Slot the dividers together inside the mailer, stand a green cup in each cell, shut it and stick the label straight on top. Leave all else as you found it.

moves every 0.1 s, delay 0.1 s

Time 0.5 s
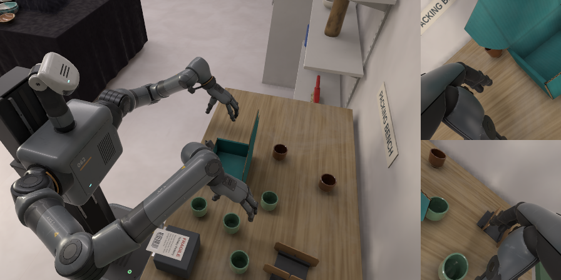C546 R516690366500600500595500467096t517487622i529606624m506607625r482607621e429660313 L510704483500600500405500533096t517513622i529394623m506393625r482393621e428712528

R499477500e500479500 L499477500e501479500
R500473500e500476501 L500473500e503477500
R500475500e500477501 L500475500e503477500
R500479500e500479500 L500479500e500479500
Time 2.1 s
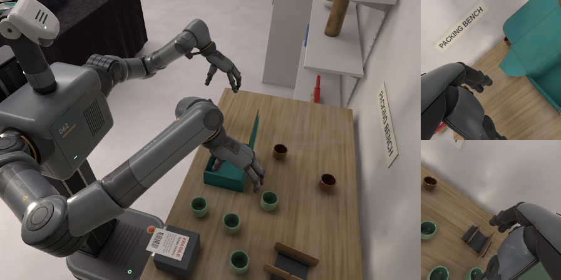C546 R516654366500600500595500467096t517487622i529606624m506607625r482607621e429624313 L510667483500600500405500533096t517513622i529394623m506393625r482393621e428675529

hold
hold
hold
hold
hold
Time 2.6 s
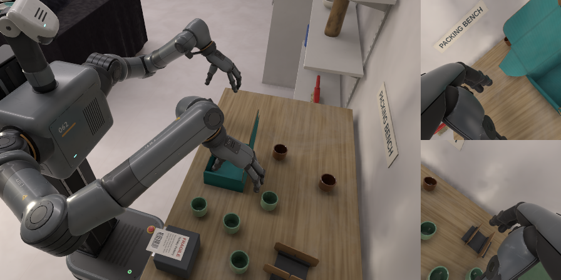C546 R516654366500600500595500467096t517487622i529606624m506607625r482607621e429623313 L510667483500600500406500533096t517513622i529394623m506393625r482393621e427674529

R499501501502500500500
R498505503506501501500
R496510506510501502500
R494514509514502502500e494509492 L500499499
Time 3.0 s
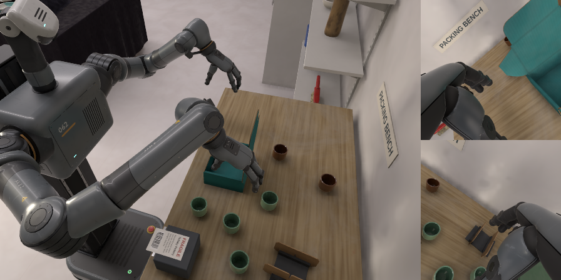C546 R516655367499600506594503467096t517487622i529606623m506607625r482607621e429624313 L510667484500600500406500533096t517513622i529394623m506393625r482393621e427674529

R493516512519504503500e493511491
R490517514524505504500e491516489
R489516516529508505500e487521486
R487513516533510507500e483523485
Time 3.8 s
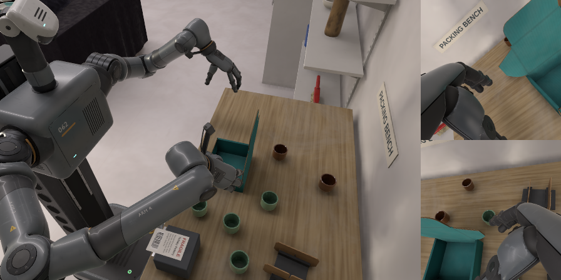C546 R507664382498558582578552465096t517487622i529606623m506607625r482607621e418639302 L510667483500600500406500533096t517513622i529394623m506393625r482393621e427674529

R498484494550527518500e470524487
R505476488554530521500e470522489
R512465482558532523500e474518492
R519454478562531524500e482515496
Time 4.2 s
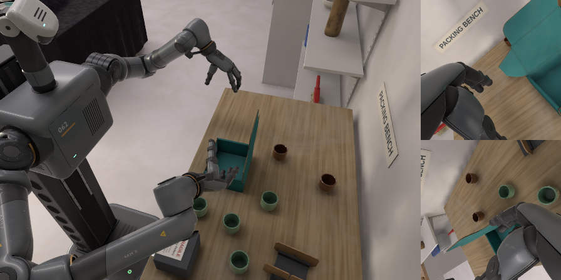C546 R508653379532489594547588494096t517487622i529606623m506607625r482607621e405649296 L510667483500600500406500533096t517513622i529394623m506393625r482393621e427674529

R524447475564529525500e492513500
R525446475566526527500e500509502
R523450478567521527500e509506505
R520456482567516526500
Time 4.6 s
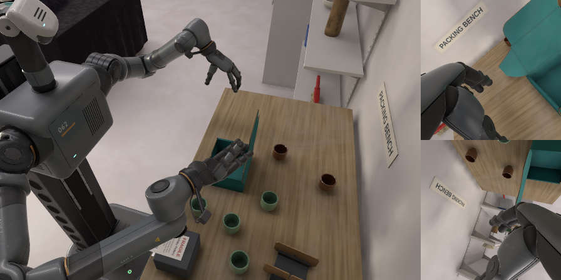C546 R520629366577445533524573564096t517487622i529606623m506607625r482607621e401654295 L510667483500600500406500533096t517513622i529394623m506393625r482393621e427674529

R517465488566513526500
R513476494565510528500
R509487501563508529500e521500511
R504496508560507529500e521498511
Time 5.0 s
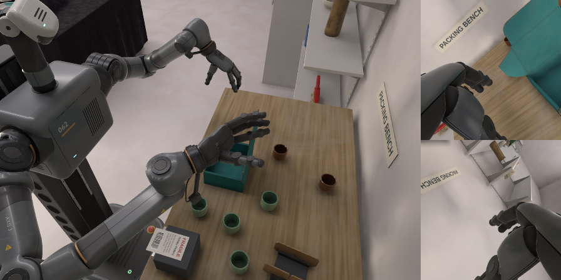C546 R528618359595481475524497597096t517487622i529606623m506607625r482607621e408655299 L510667483500600500405500533096t517513622i529394623m506393625r482393621e428674529

R500505513557507529500e519499511
R496514515553508530500e518498511
R492521513548510531500e515498510
R489528507541513531500e511499508
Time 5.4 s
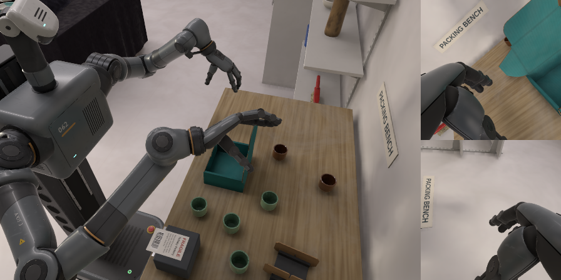C546 R527625364585547476550442564096t517487622i529606623m506607625r482607621e416655303 L510667483500600500405500533096t517513622i529394623m506393625r482393621e428674529

R487533498534516530500e507499505
R486536489528518528500e502502502
R485539480521520526500e498504500
R484541472516521525500e495505498
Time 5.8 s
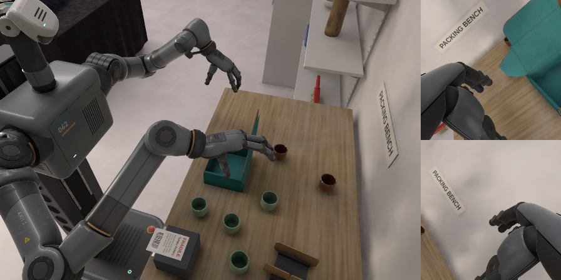C546 R520641362551586493585451518096t517487622i529606623m506607625r482607621e419655306 L510667483500600500405500533096t517513622i529394623m506393625r482393621e427674529

R482540467511520523500
R481538466508519521500
R481533468505517518500
R482528472503514515500
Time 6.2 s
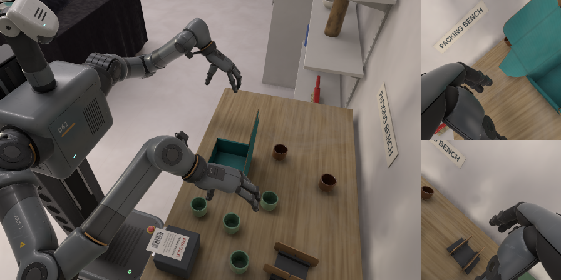C546 R511659349518598498597481485096t517487622i529606623m506607625r482607621e415658304 L510667483500600500406500533096t517513622i529394623m506393625r482393621e427674529

R485522477502512512500
R488515482502509509500
R491510489501506506500
R495505494500503504500
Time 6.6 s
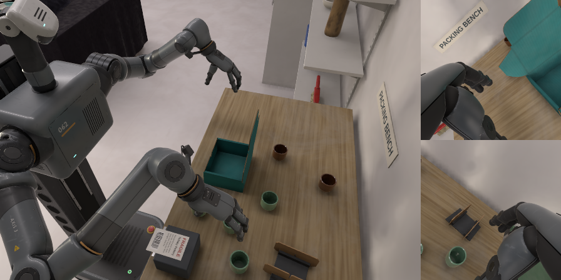C546 R505668339502600500595498469096t517487622i529606623m506607625r482607621e411659302 L510667483500600500406500533096t517513622i529394623m506393625r482393621e428674529

hold
hold
hold
hold
R500500500 B502500503
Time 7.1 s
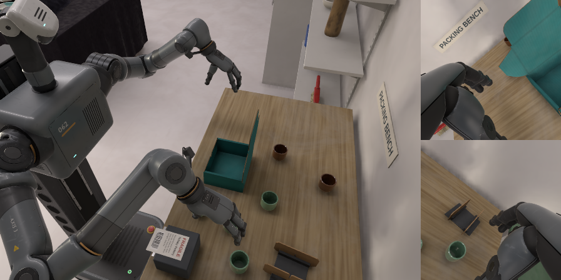C546 R504668339500600500594500467096t517487622i529606623m506607625r482607621e411659302 L510667483500600500406500533096t517513622i529394623m506393625r482393621e427674529

B510500516
B522501534
R504502501 L503502501 B530501548
R506503502 B531501548
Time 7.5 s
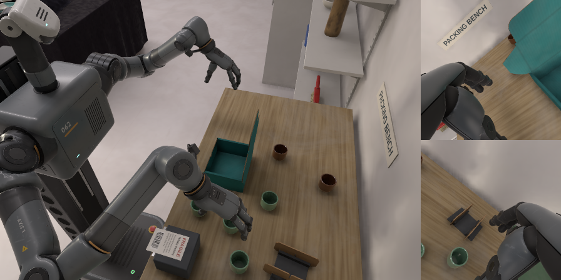C546 R510668343500600500596500472096t517487622i529606623m506607625r482607621e421659303 L510666488500600500404500528096t517513622i529394623m506393625r482393621e427674530

B525501537
B513500519
B503500511
R494497497 L495496498 B500500520
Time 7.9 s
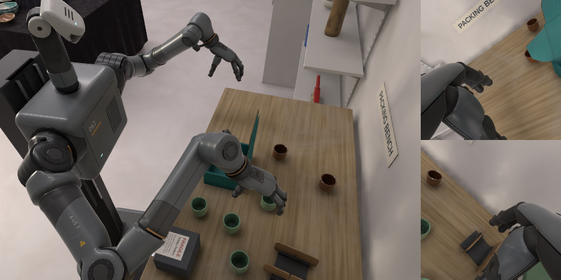C546 R531669358499600500599501483096t517487622i529606623m506607625r482607621e445659306 L514668501499600499401499517096t517513622i529394623m506393625r482393621e424674532

R497498499 L498498499 B500500538
R502501503 L502502502 B501500547
L502503504 B502500540
B501500520
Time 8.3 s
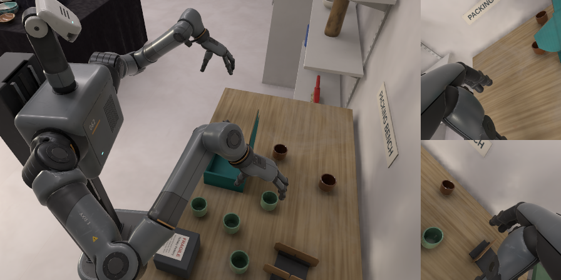C546 R535669370500600500600500492096t517487622i529606623m506607625r482607621e454659312 L505667512500600500400500508096t517513622i529394623m506393625r482393621e413674535

R499499497
R499500494 L499498495
hold
hold
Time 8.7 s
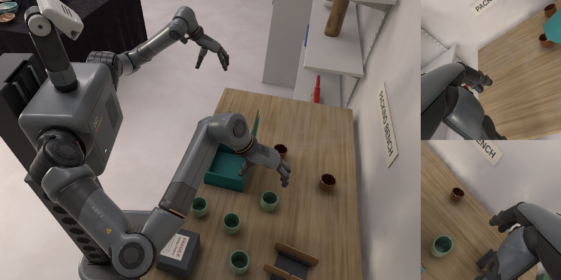C546 R536668375500600500600500496096t517487622i529606623m506607625r482607621e458659314 L501667516500600500400500504096t517513622i529394623m506393625r482393621e409674536

L501501502
hold
R499499499
hold
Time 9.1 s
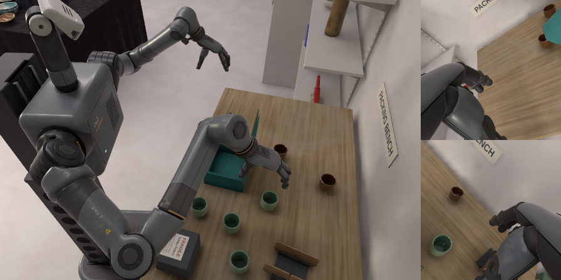C546 R537669375500600500600500495096t517487622i529606623m506607625r482607621e458659314 L502667516500600499400500505096t517513622i529394623m506393625r482393621e410674536

hold
hold
hold
Rr501484502
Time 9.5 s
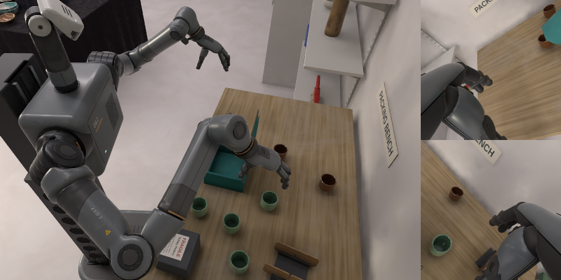C546 R537669375500600500600500495096t517487622i529606623m506607625r482607621e458659314 L502667516500600500400500505096t517513622i529394623m506393625r482393621e410674536

Rr504457493
Rr505438466
Rr503451448
Rr501478455
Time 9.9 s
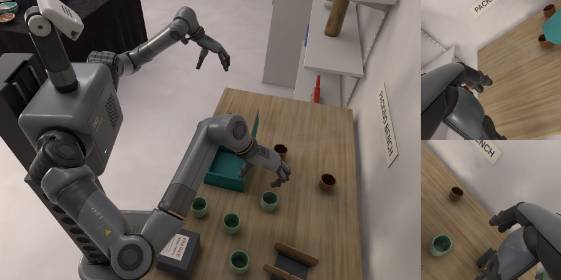C546 R537668375500600500600500495096t517487622i529606623m506607625r486562613e458659314 L502667516500600500400500505096t517513622i529394623m506393625r482393621e409674536

Rr500496477
Rr500500492
hold
hold
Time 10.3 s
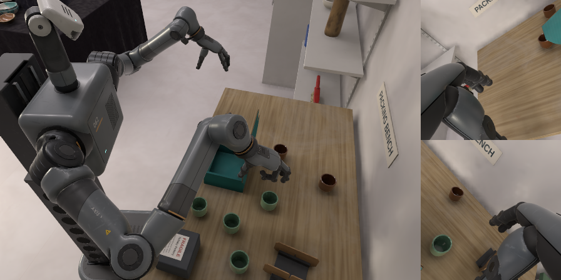C546 R537668375500600500600500495096t517487622i529606623m506607625r487540568e458659314 L502667516500600500400500505096t517513622i529394623m506393625r482393621e409674536

Lr501516502
Lr504543493
Lr505562466
Lr503548449
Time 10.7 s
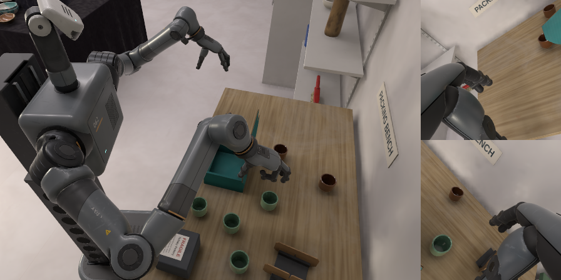C546 R537668375500600500600500495096t517487622i529606623m506607625r487540567e458659314 L502667516500600500400500505096t517513622i529394623m506393625r485424619e409674536

Lr501523458
hold
Lr500501493
Rt500502501i500499501m500498500 Lr500500495
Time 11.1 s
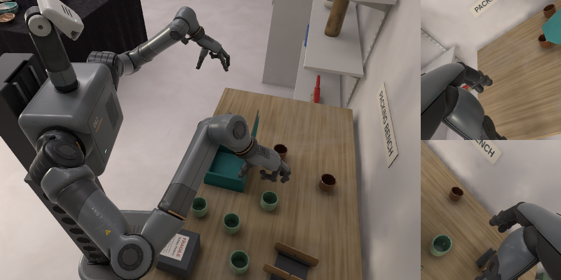C546 R537668375500600500600500495096t517487622i529606623m506607625r487540567e458659314 L502667516500600500400500505096t517513622i529394623m506393625r487460571e409674536

R501502497500498500500t500507502i499493501m500493500
R503504494499496499500t500511502i499489501m500488500
R505508488499493499500t500510501i499486501m500488500
R508513481498489498500t500512500i499488500m500488500
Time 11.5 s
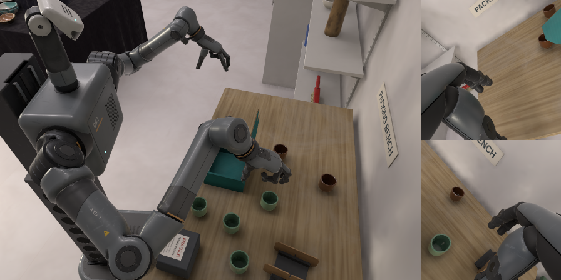C546 R537670374501600499600499500085t517496624i528597625m506598625r487540567e457659313 L502667516500600500400500505096t517513622i529394623m506393625r487460567e409674536

R510518476498486498500t500510500i499489500m500488500
R512520473498484497500t500510500i499489500m500488500
R513520472497482497500t500512500i499489500m500488500
R513520472497482497500t500511500i499488500m500488500
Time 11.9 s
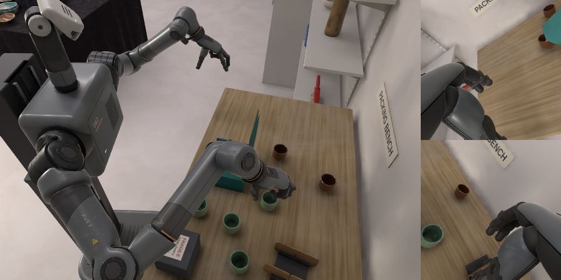C546 R542678363504600496598497522058t517508624i527582625m506583625r487540567e450661307 L502667516500600500400500505096t517513622i529394623m506393625r487460567e409674536

R513520472497483497500t500510500i499488500m500488500
R513521472497482497500t500509500i499489500m500488500
R513521471497482497500t500509500i499494500m500495500
R513520471497482497500t500510500i500496500m500495500
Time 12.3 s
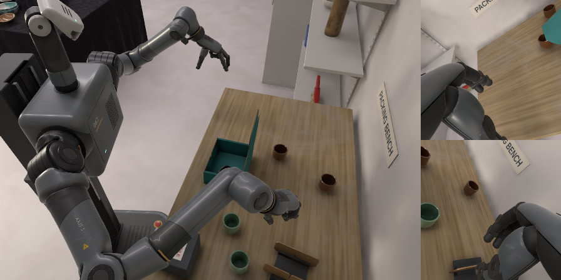C546 R548686351510599493588494547031t517520624i525568625m506568625r487540567e445661304 L502667516500600500400500505096t517513622i529394623m506393625r487460567e409674536

R512521472497482497500t500507499i500494499m500495499r500500499
R512520473497482497500t500501500i500499500m500499500r500501500
R512520472497482497500t500501500m500499500
R513520473497483497500i500502500r500500501
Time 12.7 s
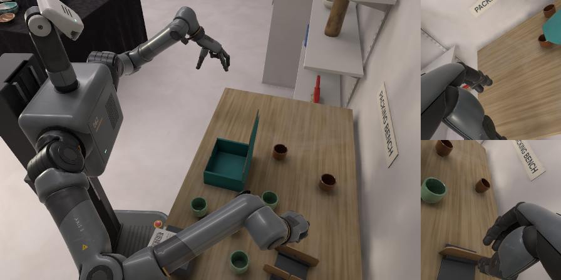C546 R554695338516598492572493569021t517527624i525564625m506565624r487540566e445661303 L502667516500600500400500505096t517513622i529394623m506393625r487460567e409674536

R513521474497483497500
R513522473496482497500
R511521476497483498500
R509519480497485498500
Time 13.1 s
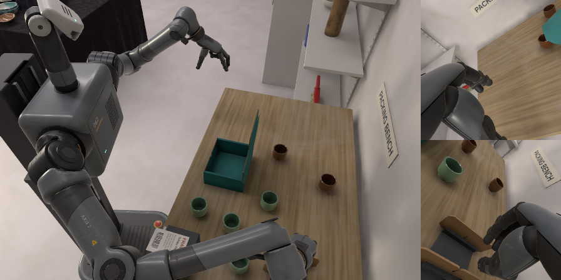C546 R560704326522597493551494586021t517528624i525565625m506565625r487540567e450662308 L502667516500600500400500505096t517513622i529394623m506393625r487460567e409674536

R506514486498489498500
R504509491498493499500
R502504495
hold
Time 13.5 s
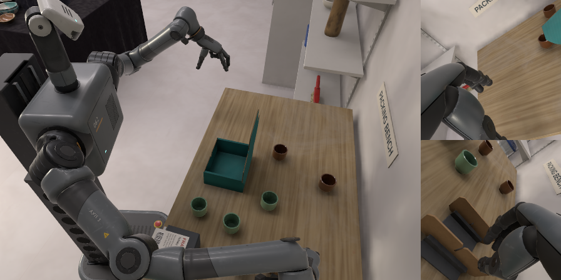C546 R563710321525597494538496592021t517528624i525565625m506565625r487540567e457661314 L502667516500600500400500505096t517513622i529394623m506393625r487460567e409674536

hold
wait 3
R499500499
hold
hold
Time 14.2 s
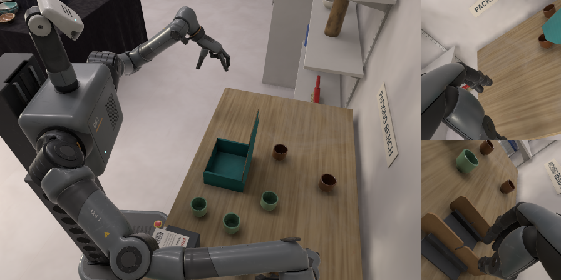C546 R563710320525597494539496592021t517528624i525565625m506565625r487540567e458661314 L502667516500600500400500505096t517513622i529394623m506393625r487460567e409674536

hold
R501503500
R501508500
R501514501
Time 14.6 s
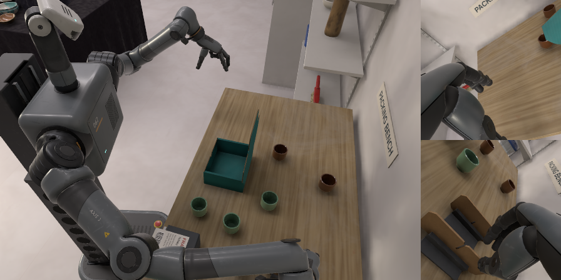C546 R563711320525597494539496592021t517528624i525565625m506565625r487540567e458661314 L502667516500600500400500505096t517513622i529394623m506393625r487460567e409674536

R501519501
R501520501500499499500
R501517500
R500512501
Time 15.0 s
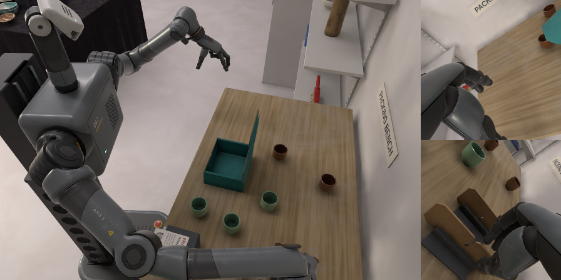C546 R563719321526596494538496592021t517528624i525565625m506565625r487540567e459663317 L502667516500600500400500505096t517513622i529394623m506393625r487460567e409674536

R500507500
hold
hold
hold
hold
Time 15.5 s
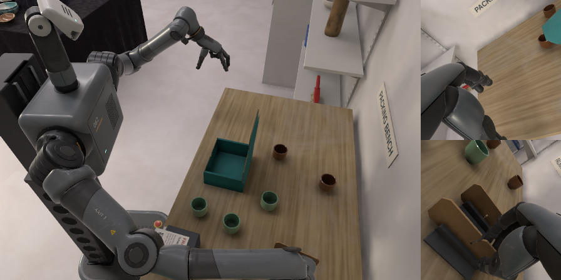C546 R563721321526596494538496592021t517528624i525565625m506565625r487540567e460664318 L502667516500600500400500505096t517513622i529394623m506393625r487460567e409674536

Rt500504500i500498500m500497500
Rt500506500i500495500m500495500
Rt500506500m500495500
Rt500506500i500495500m500495500
Rt500505500i500495500m500495500
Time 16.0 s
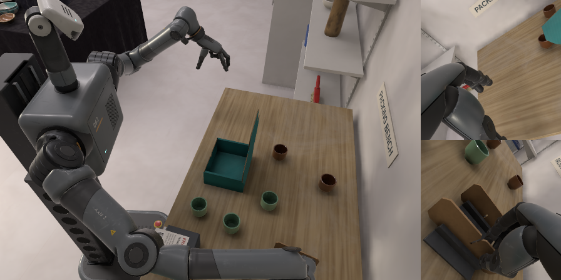C546 R563721321526596494538496592011t517533624i525561625m506560625r487540567e460664318 L502667516500600500400500505096t517513622i529394623m506393625r487460567e409674536

Rt500505500i500495500m500495500
Rt500505500i500495500m500495500
Rt499505500i500495500m500495500
Rt500504498i500498499m500498499
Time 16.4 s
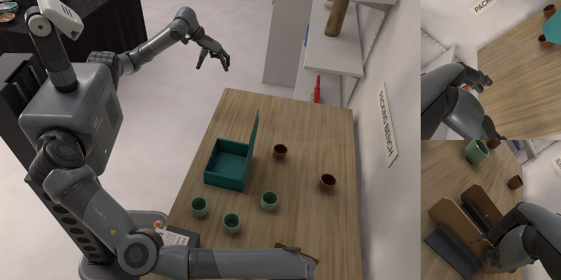C546 R563721321526596494538496592001t517538624i524556625m506555625r487540567e460664318 L502667516500600500400500505096t517513622i529394623m506393625r487460567e409674536

Rt501511496i500496498m500496497r500500497
Rt502518492i499493496m500493495
Rt502519493i499492497r500500497
Ri499491497m500492496r500500497
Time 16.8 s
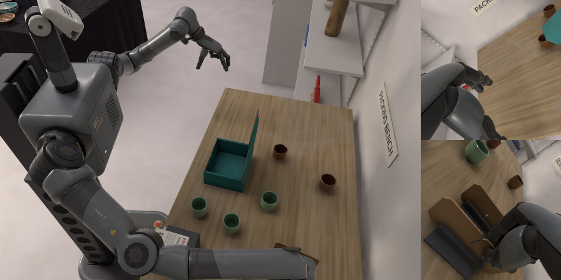C546 R563721320526596494538496592000t517540623i524555624m506554624r487540565e460664318 L502667516500600500400500505096t517513622i529394623m506393625r487460567e409674536

Rr500500497
Rr500500497
Rr500500497
hold
Rt503517493r500501497 Lt500497501i500502501m500503500
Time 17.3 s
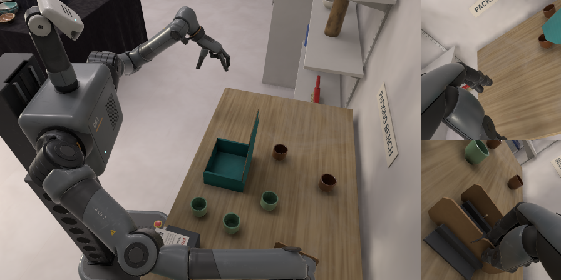C546 R563721321526596494538496592000t517540623i524555625m506554624r487540560e460664318 L502667516500600500400500505096t517513622i529394623m506393625r487460567e409674536

R500498500 L502501499500502500500t500492502i499508501m500508500
R500495500 L505504497499505499500t500488502i499511501m500512500
R499489501i499491496r500501499 L508507495498508498500t500490501i499512500m500512500
R498484502501501500500 L511510493497512498500t500489500i499511500m500512500
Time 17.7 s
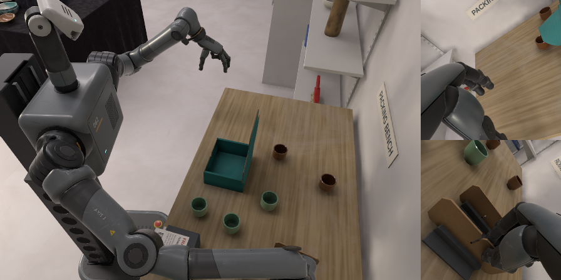C546 R563720321526596494538496592000t517540623i524555625m506554624r487541558e460664318 L503668515501600499400501510083t517503624i528404625m506403625r487460567e410674535

R494477505500504500500 L513513490497515498500t500491500i500505500m500510500
R489472511500507500500e479499476 L514515488496517497500t500496500i500505500m500505500
R484468518500509500500e473496473 L514515486496518497500t500496500i500504500m500503500
R481463524500512500500 L513515485496519497500i500502500m500502500
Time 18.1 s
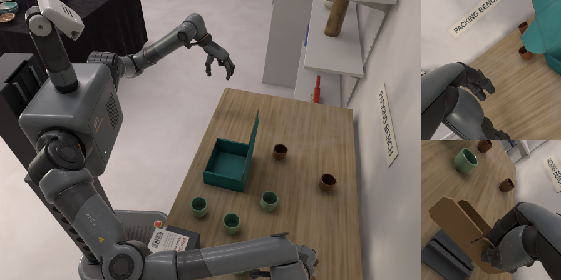C546 R560709324525596492545496589000t517540623i524555624m506554624r487542557e453663311 L509674510503600493406505532065t517495624i527413625m506413625r487460567e412677534

R480461527501513500500 L511516484496518497500t500484499i500507500m500508499r500499498
R481459530501514500500 L510517484496518497500t500498500i500501500m500501500r500499500
R482459530500514500500 L510517483496518497500t500491500i500505500m500504500r500500499
R482460530500514500500 L510517483496518497500t500506500i500498500m500497501r500500501
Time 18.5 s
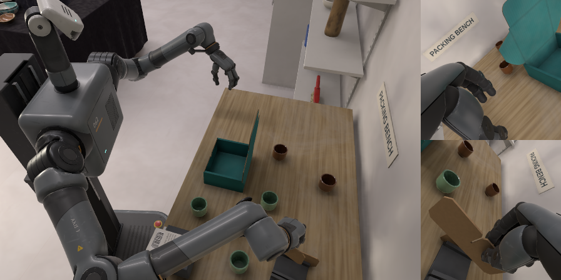C546 R551692336524596487561496579000t517540623i524555624m506554624r487542557e443660302 L514681503504599486419512557052t517486624i527417625m506418624r487459566e417680532

R482462531501514500500 L510517483496518497500i500498500
R480464532501513501500 L509517483495519497500m500497500
R478466533501513501500 L508517483495519497500
R476469534500514500500 L508517483496518497500
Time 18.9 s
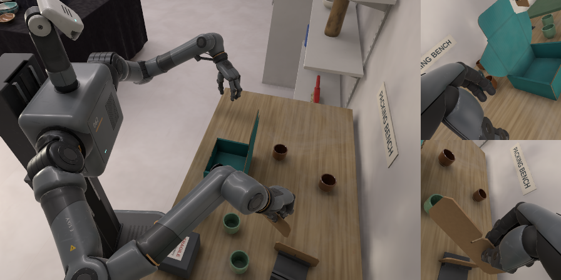C546 R542676350520596483576496565000t517540623i524555624m506554624r487542557e441655299 L518688495504597478438520576058t517490624i527416625m506415625r487459567e423682529

R474473537500514500500 L508517483496518497500t500501500
R472478539500514500500 L508516483496518497500
R472484540500514500500 L507516483497517497500
R472491541501514501500 L507516483497517497500
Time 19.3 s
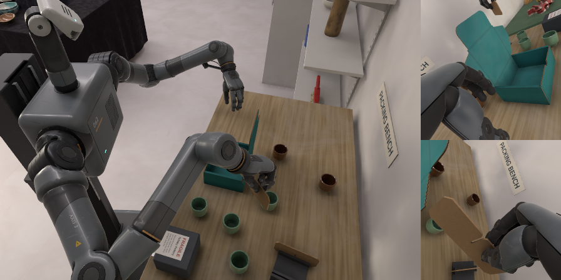C546 R531665366517596479588495548000t517540623i524555624m506554624r487542557e445653301 L522695487501596471462527589060t517491624i527415625m506415625r487459567e431684525

R473499543501514501500 L508516483496517497500
R475507543500514500500 L508516483496518498500
R478515543500513500500 L508517484496518498500
R481522543500513501500 L508517483496518497500
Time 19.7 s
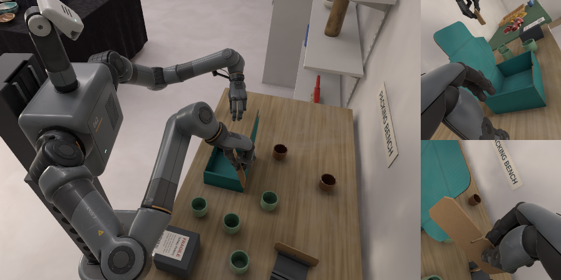C546 R519666384512596476596495528000t517540623i524555624m506554624r487542557e455654309 L525702480496594466489533594060t517491624i527415625m506415625r487459567e441684520

R486528541500514501500e526510537 L508516483497517497500
R490531541500514500500e525502538 L507516484497517497500
R495534541500514500500e524492536 L507515485497516498500
R499536539500514500500e523484536 L506512487497513498500e521491487
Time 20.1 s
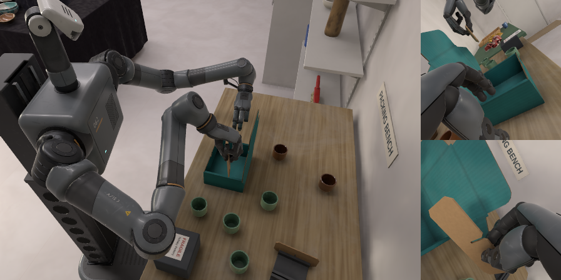C546 R513679402506596474600496507000t517540623i524555624m506554624r487542557e467658325 L528710472491592462515539591060t517491624i527415625m506415625r487459567e452683512

R503537538500513500500e522481538 L504508491498509498500e514491494
R505535537500513500500e519481541 L502505495499506499500e509493498
R506530535501512500500e515483542 Le505495499
R506524529501510499500e510487537
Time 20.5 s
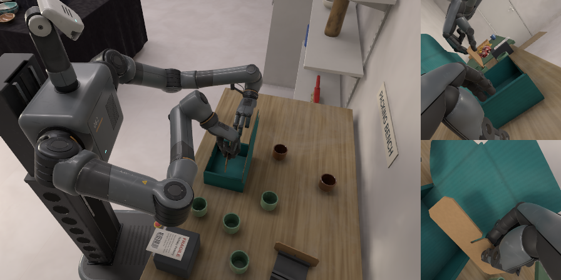C546 R515695419500596473599496487000t517540623i524555624m506554624r487542557e477650342 L530713468488591461527541587060t517491624i527415625m506415625r487459567e459679508

R504516520501507499500e506494529 L500500500
R502510513501504500500
R502504506501502500500
R501501501
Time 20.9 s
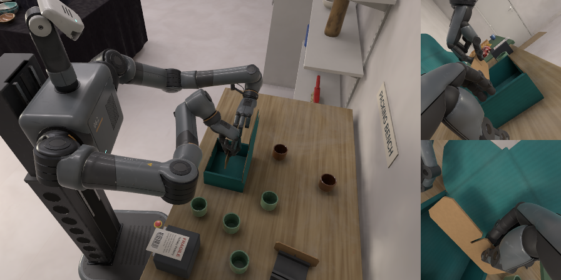C546 R517701427498596474597496477000t517540623i524555624m506554624r487542557e479647355 L530713469488591461527541587060t517491624i527415625m506415625r487459567e459679508

hold
hold
R499502500
R499505499500499499500
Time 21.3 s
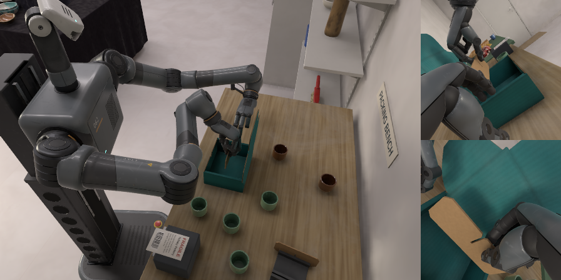C546 R517701427498597474597496477000t517540623i524555624m506554624r487542557e479648355 L530713469488591461527541587060t517491624i527415625m506415625r487459567e459679508

R499510499500499498500 L499500499
R499515498500499498500 L499500497
R499521499500499498500 L498500491
R500525499 L496500484
